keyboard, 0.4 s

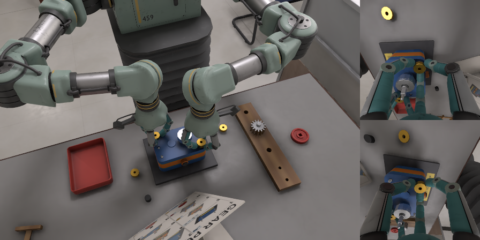R -104 669 437, 1 100 0, 5 0 100, 25, tips 0 -20 146, 19 11 146, -17 10 146. L 32 669 409, 0 100 0, 72 0 -70, 24, tips 0 19 146, 18 -10 146, -18 -9 147. Base. Camera 763, -4 80 59, 100 5 0

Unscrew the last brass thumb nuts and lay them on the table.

R> d1 r1 q35 x19 thumb 0 7 -4 index -8 -5 -4 middle 10 -6 -5 L> r1 q34 x18 thumb 0 -6 -2 index -7 3 -3 middle 8 4 -4
